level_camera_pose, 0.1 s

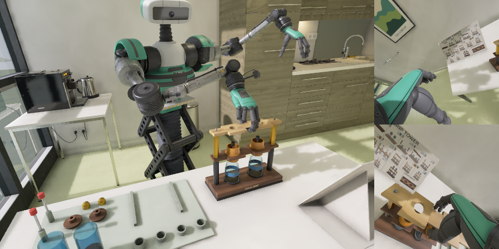R 206 310 716, -1 100 -1, 30 -1 -95, 51, tips 15 14 124, 23 79 125, 6 80 125, -10 41 64, -22 40 57. L 520 104 1096, 0 100 0, -61 0 79, 96, tips 15 12 123, 21 -106 124, 4 -106 125, -13 -107 122, -28 -104 102. Base. Camera 1309, -2 38 92, 100 5 0
R552578429499600499530499405051t500500500i500500500m500500500r500500500l500500500 L630526524500600500439500579096t500500500i500500500m500500500r500500500l500500500 B500500500

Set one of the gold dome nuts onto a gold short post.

R552574429499600499530499405051t500499500r500500501l500501501
